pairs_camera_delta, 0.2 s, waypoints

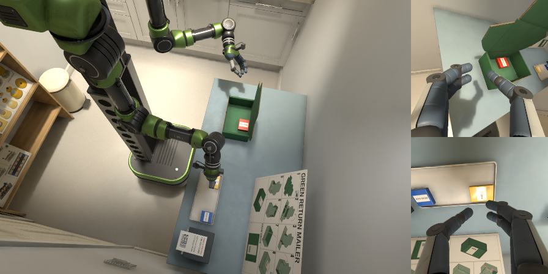R 41 184 1128, 11 43 90, 21 -89 40, 23, tips 0 -20 145, 12 20 147, -12 20 146. L 187 -334 1307, 50 81 30, -53 56 -64, 26, tips 0 22 146, 12 -21 147, -12 -21 147. Base. Camera 2105, 1 -41 -91

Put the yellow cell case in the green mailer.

R: position x=+2 y=+7 z=+31 rotation rx=+0.5 ry=-2.5 rz=+1.7 grip=+7 thumb thumb_x=+0 thumb_y=-4 thumb_z=+0 index index_x=+0 index_y=+3 index_z=+0 middle middle_x=+0 middle_y=+3 middle_z=+0 | L: position x=+0 y=+0 z=+0 grip=+1 thumb thumb_x=+0 thumb_y=+0 thumb_z=+0 index index_x=+0 index_y=+0 index_z=+0 middle middle_x=+0 middle_y=+0 middle_z=+0 | base forward=+0 left=+0 turn_left=+0.0
